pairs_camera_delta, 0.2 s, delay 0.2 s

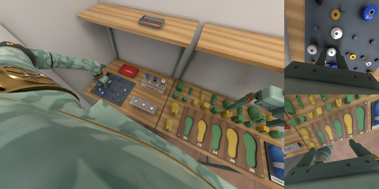R 402 75 348, 0 51 86, 84 46 -27, 110. L -295 -67 751, 0 51 86, 90 38 -23, 30. Base. Head 32 59. Camera 630, 0 -51 -86

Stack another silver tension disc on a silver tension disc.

L: position x=+6 y=-6 z=-17 grip=-10 | base forward=+0 left=+0 turn_left=+0.0
